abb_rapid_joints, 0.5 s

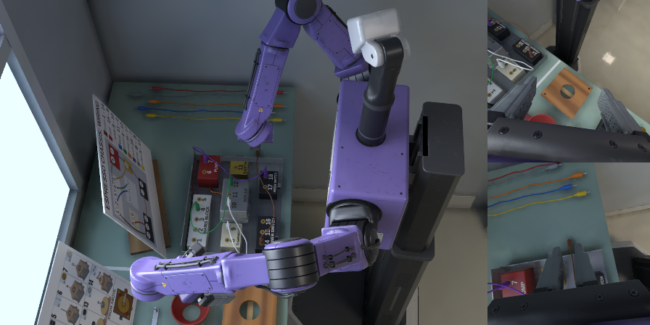R joints 146 6 38 130 100 75 145, 343 -176 141, 3 -51 -86, -100 -7 0, 20. L joints 156 34 -3 101 27 -115 69, 361 323 249, -59 -39 -71, -55 83 0, 94. Torso joints 702. Base. Camera 164 906 1624, 11 -55 -83, -99 -15 -3
T_ROB_R: MoveAbsJ [146.1,5.7,37.7,129.6,100.1,75.1,144.8], vmax, fine, tool0;
T_ROB_R: g_MoveTo 20.0;
T_ROB_L: MoveAbsJ [156.3,34.4,-2.6,100.8,27.3,-115.0,69.1], vmax, fine, tool0;
T_ROB_L: g_MoveTo 94.0;
Set_torso [702.0];
Set_base [0.0,0.0,0.0];

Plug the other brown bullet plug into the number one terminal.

T_ROB_R: MoveAbsJ [129.6,-0.2,27.2,125.4,88.8,61.4,160.7], vmax, fine, tool0;
T_ROB_L: MoveAbsJ [156.3,34.4,-2.6,100.8,27.2,-114.9,69.0], vmax, fine, tool0;
Set_base [0.2,0.0,0.0];
